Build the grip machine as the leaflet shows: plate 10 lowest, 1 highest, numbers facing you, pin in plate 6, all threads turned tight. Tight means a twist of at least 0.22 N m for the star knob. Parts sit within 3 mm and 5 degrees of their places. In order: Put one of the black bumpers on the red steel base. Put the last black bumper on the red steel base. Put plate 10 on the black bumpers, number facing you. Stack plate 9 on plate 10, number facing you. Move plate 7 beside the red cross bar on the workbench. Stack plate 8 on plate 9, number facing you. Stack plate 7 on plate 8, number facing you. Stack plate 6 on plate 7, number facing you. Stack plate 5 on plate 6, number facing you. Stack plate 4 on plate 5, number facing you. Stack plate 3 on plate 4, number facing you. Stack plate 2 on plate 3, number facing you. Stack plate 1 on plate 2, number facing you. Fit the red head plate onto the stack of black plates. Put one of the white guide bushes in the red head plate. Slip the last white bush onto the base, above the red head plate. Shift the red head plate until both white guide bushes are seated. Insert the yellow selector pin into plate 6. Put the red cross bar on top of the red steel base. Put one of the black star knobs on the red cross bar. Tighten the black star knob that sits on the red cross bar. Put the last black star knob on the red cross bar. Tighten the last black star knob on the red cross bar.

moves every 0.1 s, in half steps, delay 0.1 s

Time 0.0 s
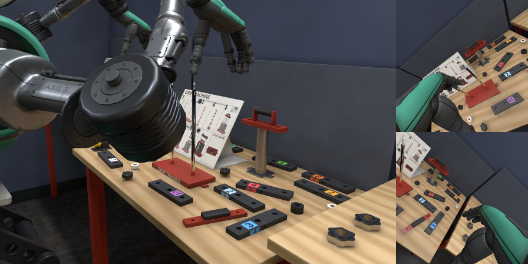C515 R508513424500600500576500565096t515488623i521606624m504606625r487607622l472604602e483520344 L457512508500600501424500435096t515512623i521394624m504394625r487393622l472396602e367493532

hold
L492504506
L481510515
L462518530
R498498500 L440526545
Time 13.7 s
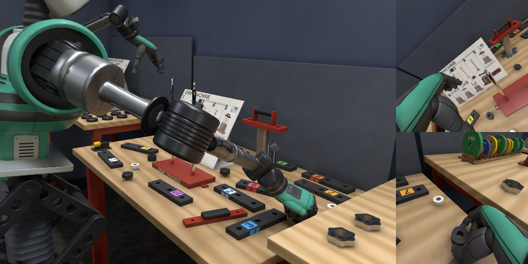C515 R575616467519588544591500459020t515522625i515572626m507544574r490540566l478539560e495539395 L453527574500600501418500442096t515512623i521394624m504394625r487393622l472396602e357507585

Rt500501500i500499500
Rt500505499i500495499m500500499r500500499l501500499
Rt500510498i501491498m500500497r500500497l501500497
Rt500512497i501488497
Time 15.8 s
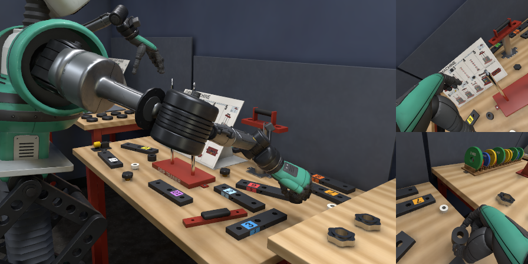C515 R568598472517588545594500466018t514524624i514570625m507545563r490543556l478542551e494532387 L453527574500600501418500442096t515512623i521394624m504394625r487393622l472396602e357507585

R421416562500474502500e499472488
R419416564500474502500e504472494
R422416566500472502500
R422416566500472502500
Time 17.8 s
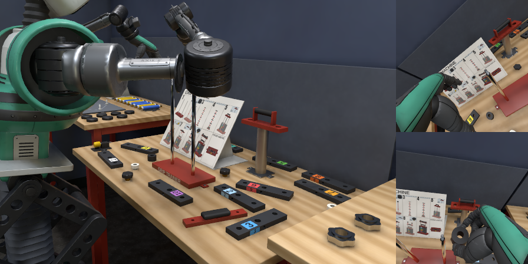C515 R501524527483588545594500535018t515524624i514570625m507545563r490543556l478542551e506513418 L453527574500600501418500442096t515512623i521394624m504394625r487393622l472396602e357507585

R494500508
R489502519
R486506531
R482508541500500498500
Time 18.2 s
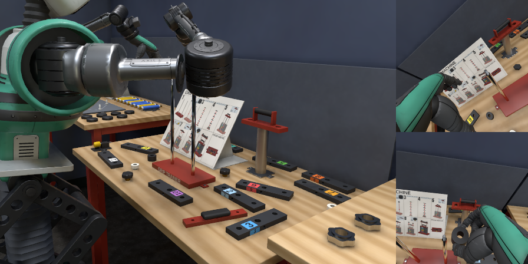C515 R500524530483588545594500535018t515524624i514570625m507545563r490543556l478542551e506513422 L453527574500600501418500442096t515512623i521394624m504394625r487393622l472396602e357507585

R482510539
R486514529
R493520514
R496524504
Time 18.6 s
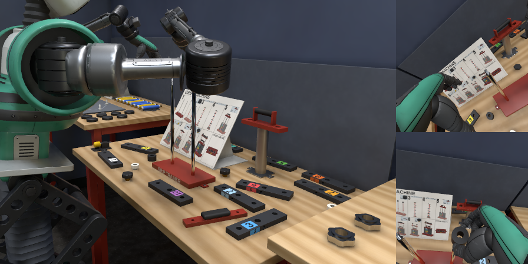C515 R497527537484588545594499535018t515524624i514570625m507545563r490543556l478542551e505514429 L453527574500600501418500442096t515512623i521394624m504394625r487393622l472396602e357507585

R500528500
R500530498
R500524500
R500516500
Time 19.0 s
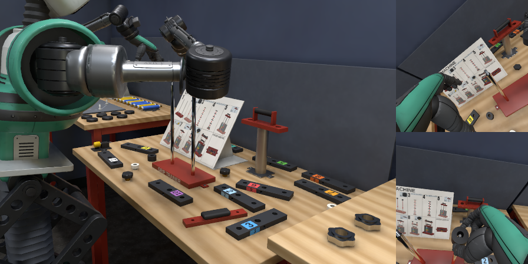C515 R497533537484588545594499535018t515524624i514570625m507545563r490543556l478542551e506517428 L453527574500600501418500442096t515512623i521394624m504394625r487393622l472396602e357507585

hold
hold
hold
hold
R500512500e502498494
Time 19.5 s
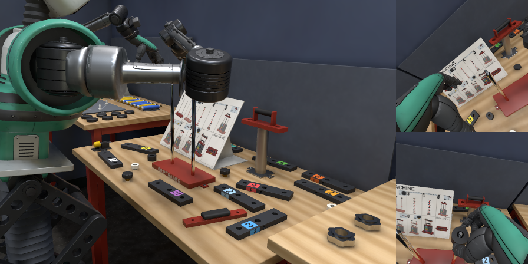C515 R497534537484588545594499535018t515524624i514570625m507545563r490543556l478542551e506517428 L453527574500600501418500442096t515512623i521394624m504394625r487393622l472396602e357507585

R498530500
R498554498
R500572498
R500586498500500498500
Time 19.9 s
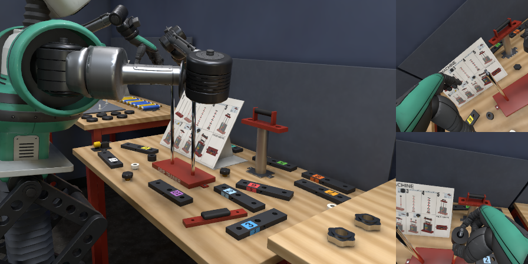C515 R497542537484588545594499535018t515524624i514570625m507545563r490543556l478542551e506521426 L453527574500600501418500442096t515512623i521394624m504394625r487393622l472396602e357507585

R498590498e496536492
R498592500e496534492
R498592500e494536494
R498594498e492538498
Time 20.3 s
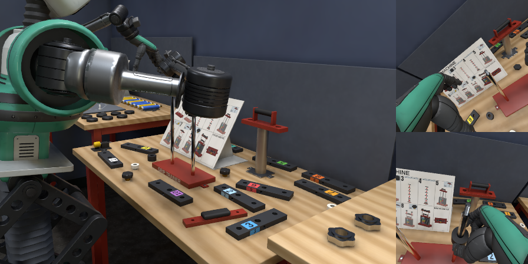C515 R497561537484588545594498535018t515525624i514570625m507545563r490543556l478542551e505529424 L453527574500600501418500442096t515512623i521394624m504394625r487393622l472396602e357507585

R498592498498500500500
R498592498
R498592498
R498594498e488538501
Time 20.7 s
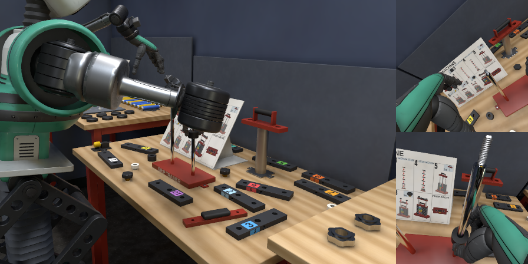C515 R497581537484588544594499535018t515525624i514570625m507545563r490543556l478542551e503537424 L453527574500600501418500442096t515512623i521394624m504394625r487393622l472396602e357507585

R498592498e488536505
R496590498t500511498e486536505
R496588498e484536507
R496576498
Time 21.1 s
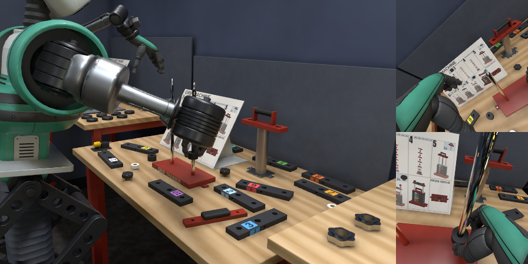C515 R497600537484588544594499535018t515525624i514571625m507545563r490543556l478542551e500544425 L453527574500600501418500442096t515512623i521394624m504394625r487393622l472396602e357507585

R498562496
R498542496
R498524498t501508498i502489498
R498512498t500502500i501496500
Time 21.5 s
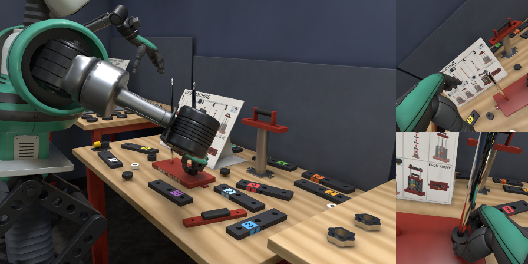C515 R497611537484588544594499535017t515526624i514571626m507545563r490543556l478542551e498549426 L453527574500600501418500442096t515512623i521394624m504394625r487393622l472396602e357507585

Rt500499500i500501500
Rt500498500
R498502498498500500500t500498500i500501500
R500500500t500497500i500501500
